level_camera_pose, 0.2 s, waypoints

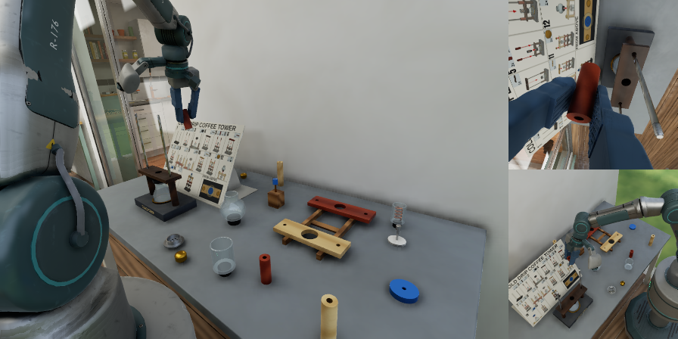R -239 107 830, -15 95 27, -81 4 -59, 21. Base. Camera 423, -3 34 94, 100 7 0
R440527458485595527419504441021 B500500500

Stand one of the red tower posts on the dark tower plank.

R431520466492593536408507461014
